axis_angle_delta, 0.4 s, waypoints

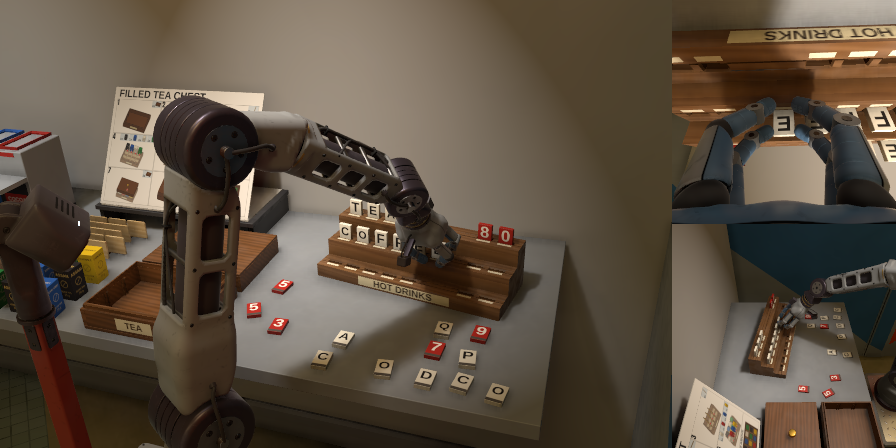R 815 -242 867, 60 -10 -79, 17 98 1, 16, tips 18 -16 146, 18 16 146, -18 20 147, -18 -21 146. Base. Camera -333 -499 1510, 83 34 -44, 35 -94 -6

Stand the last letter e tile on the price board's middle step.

position: 0.0 0.0 -0.1; rotation: -0.83 -0.01 -0.56 0.9; gripper: 3.4; thumb: 0.0 -0.9 0.1; index: 0.0 0.9 0.1; middle: 0.0 0.5 0.0; ring: 0.0 -0.4 0.0
base: 0.0 0.0 0.0
